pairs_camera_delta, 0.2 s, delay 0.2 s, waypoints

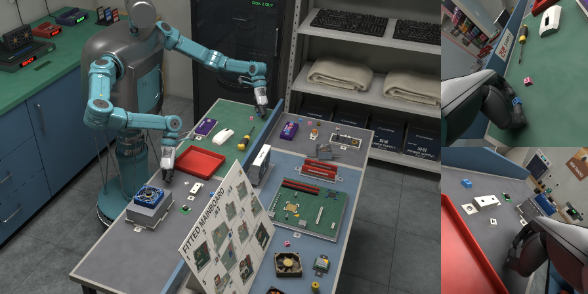R -198 130 1793, -1 82 58, -18 56 -80, 2, tips 18 33 107, 19 57 108, 7 44 66. L 188 -151 2197, -1 81 58, -29 -56 78, 14, tips 17 -27 107, 17 -68 108, 6 -44 74. Base. Camera 1987, 1 -82 -58

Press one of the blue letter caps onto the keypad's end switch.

R: position x=+0 y=+1 z=+0 grip=-2 thumb thumb_x=+0 thumb_y=+6 thumb_z=-3 index index_x=+1 index_y=-6 index_z=-2 middle middle_x=+0 middle_y=+0 middle_z=-3 | L: position x=+0 y=+3 z=+2 rotation rx=-0.1 ry=+0.2 rz=-0.7 grip=-1 thumb thumb_x=+0 thumb_y=+0 thumb_z=+0 index index_x=+0 index_y=+0 index_z=+0 middle middle_x=+0 middle_y=+0 middle_z=+0 | base forward=+0 left=+0 turn_left=+0.0
